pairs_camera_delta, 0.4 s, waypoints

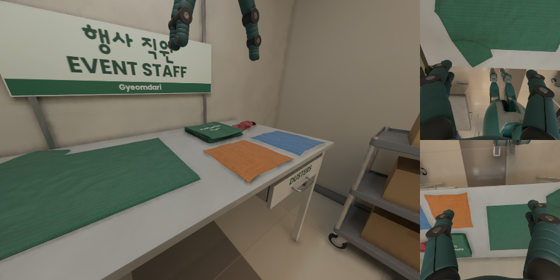R 20 -148 217, 0 94 34, -83 19 -53, 126, tips 0 -75 146, 12 74 147, -12 74 147. L -388 -121 138, 0 94 34, 83 -19 53, 126, tips 0 75 145, 12 -74 147, -12 -74 147. Base. Head -34 20. Camera 1081, 0 -94 -34

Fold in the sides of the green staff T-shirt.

R: position x=-2 y=+23 z=+11 rotation rx=-1.0 ry=+0.2 rz=-0.5 | L: position x=-2 y=+26 z=+12 rotation rx=-1.0 ry=+0.3 rz=-0.6 | base forward=+0 left=+0 turn_left=+0.0 | head pan=+0.1 tilt=+0.0
